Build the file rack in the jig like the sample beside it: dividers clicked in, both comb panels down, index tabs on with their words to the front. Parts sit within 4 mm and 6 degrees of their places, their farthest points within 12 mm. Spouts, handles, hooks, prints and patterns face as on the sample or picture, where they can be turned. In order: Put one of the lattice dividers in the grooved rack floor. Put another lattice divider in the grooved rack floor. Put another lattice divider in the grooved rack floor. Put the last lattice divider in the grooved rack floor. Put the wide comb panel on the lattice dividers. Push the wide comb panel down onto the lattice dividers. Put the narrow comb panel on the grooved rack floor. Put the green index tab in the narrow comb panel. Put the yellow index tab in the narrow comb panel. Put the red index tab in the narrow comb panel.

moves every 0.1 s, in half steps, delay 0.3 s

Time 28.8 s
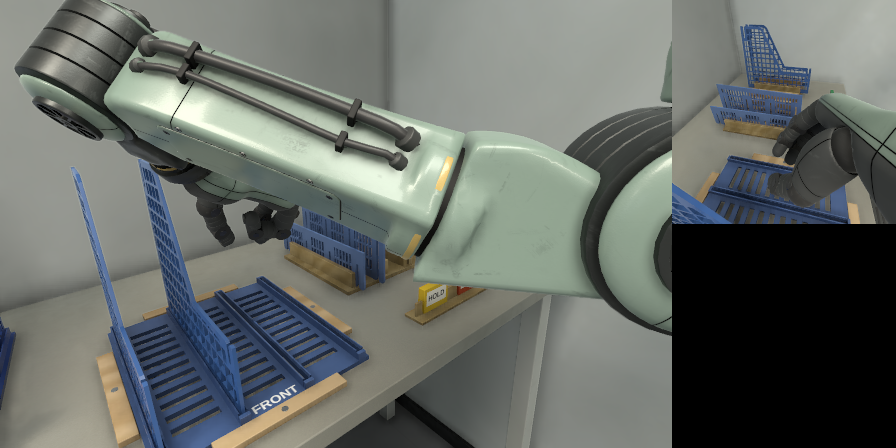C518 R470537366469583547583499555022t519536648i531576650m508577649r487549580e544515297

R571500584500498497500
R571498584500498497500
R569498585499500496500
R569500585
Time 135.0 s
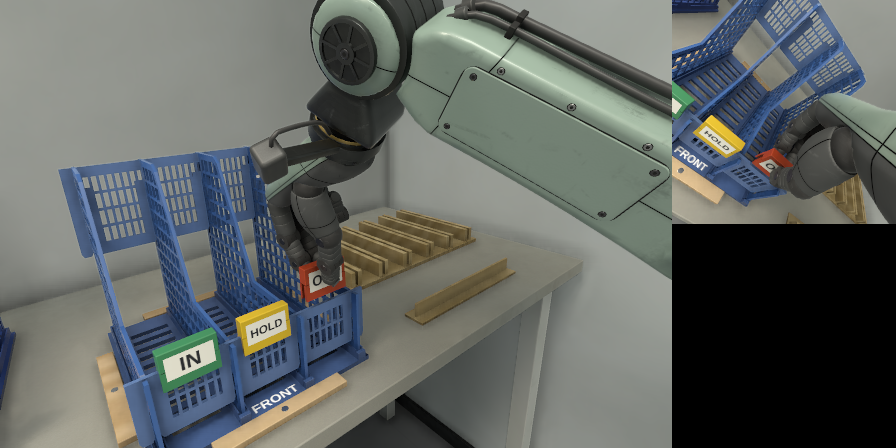C518 R494545350515598516438497579007t519543649i531569650m508569650r487551567e580522288

R502512499
R500510500
R500510500
R500510500500502500500
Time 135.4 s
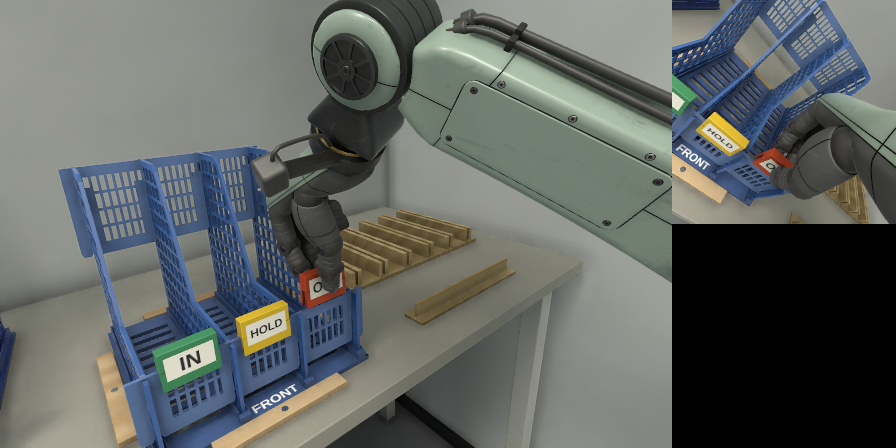C518 R494547350515598515438497579007t519543649i531569650m508569649r487552568e581522287

R500512500
R500514500
R500516500
R500514500
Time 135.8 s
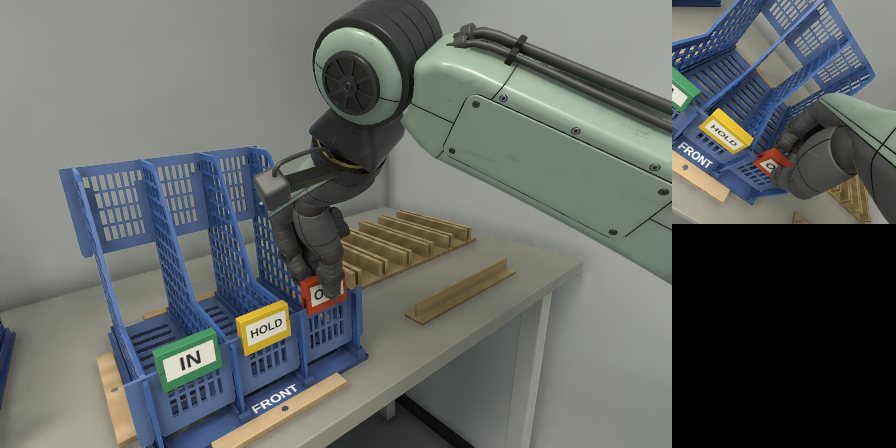C518 R494549350515598515439497579006t519543649i531569650m507569649r487552567e581522287

R500514500
R500514500
hold
R500506500
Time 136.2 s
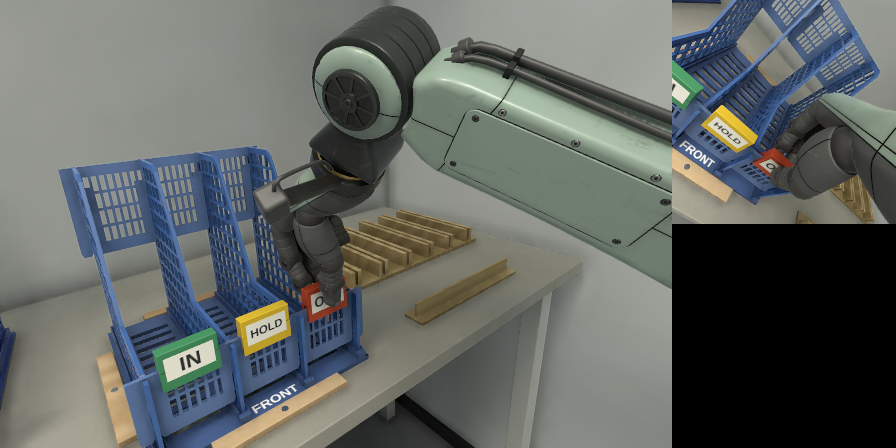C518 R494552350515598515439497579006t519543649i531569650m507569649r487552567e582522287

R500500500
hold
hold
hold
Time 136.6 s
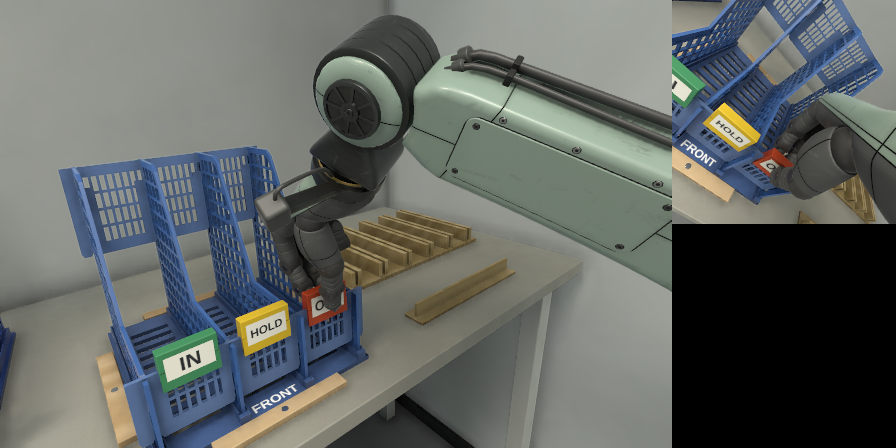C518 R494553350515598516439497579006t519543649i531568650m507569649r487552567e582522287

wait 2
Rt501511497i499494498m500495498
R498498501t500501500i500500501m500499500
Rt500499500i500501500m500501500
R500500500
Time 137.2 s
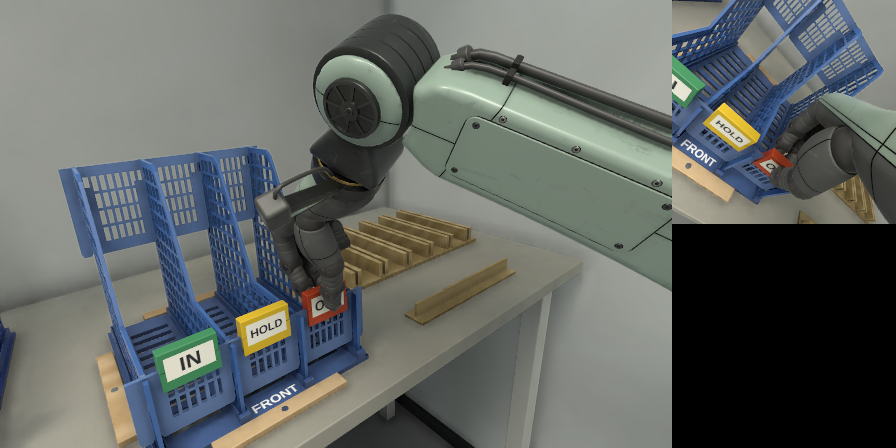C518 R494553350515598515439497579006t519543649i531568650m507569649r487552567e582522287

Rt500500499i500501499m500501499
Ri500502500m500501500
Rt500496500i500506500m500505500r500500501
Rt501492500i499508500m500508500r500498506
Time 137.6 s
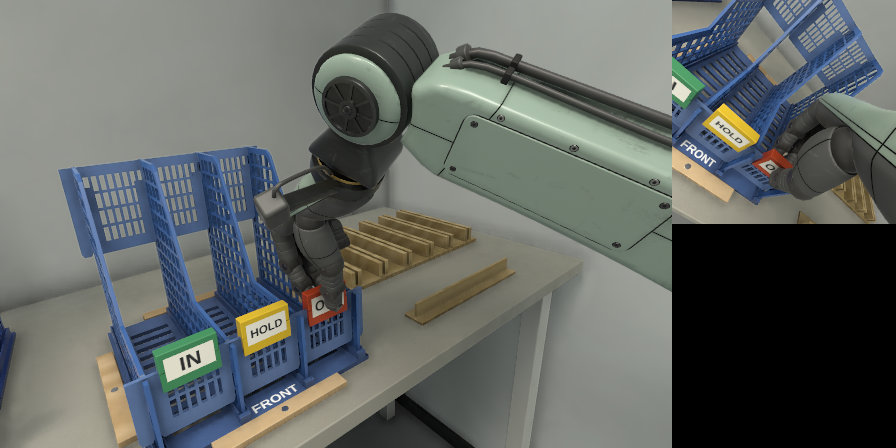C518 R494553350515598515439497579010t519541649i532570651m508570650r487552567e582522287

Rt501490500i499509500m500510500r500496508
Rt501494500m500506501r500497508
Rr500499506
R500496500m501500500r500500504
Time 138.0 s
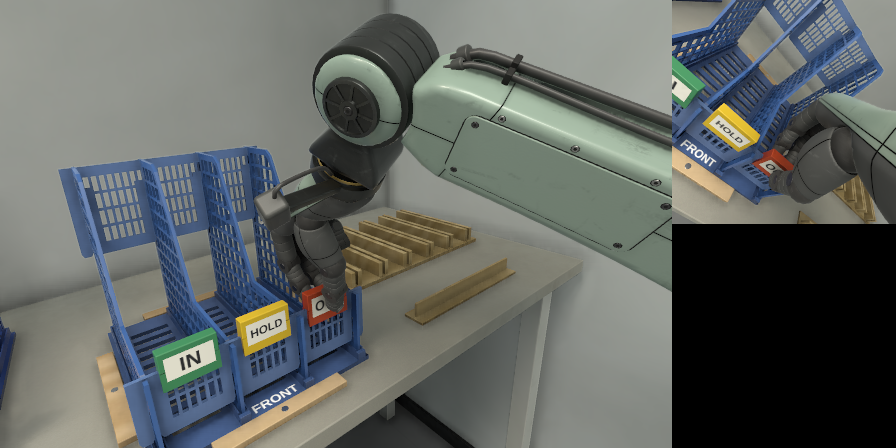C518 R494553350515598515439497579019t519537649i531575650m508575649r487551569e582522287

R500484500r500500503
R500468500
R500448500
R500430500
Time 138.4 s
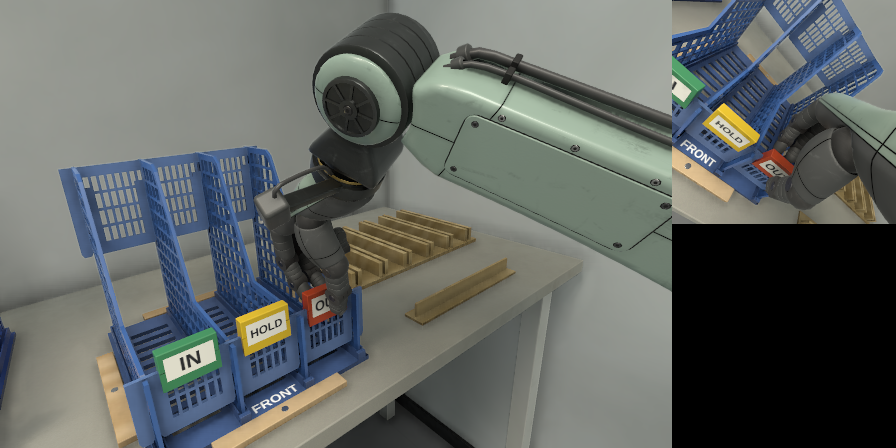C518 R494552350515598515439497579031t519531649i531581650m508581650r487548578e582522287

R500426500499500498500
R500432500
R498448501
R498466501
